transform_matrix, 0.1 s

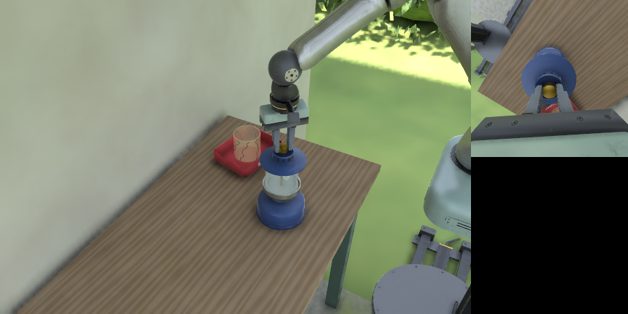R 491 292 248, 0 0 -100, 70 71 0, 25. Base. Camera 117 1059 940, 43 -63 -65, -85 -53 -5
matrix: -0.711 0.703 -0.004 0.491 0.703 0.711 0.001 0.292 0.004 -0.002 -1.000 0.248; gripper: 0.025
base: 0.000 0.000 0.000

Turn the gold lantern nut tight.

matrix: -0.331 0.944 -0.003 0.492 0.944 0.331 0.003 0.291 0.004 -0.002 -1.000 0.248; gripper: 0.014
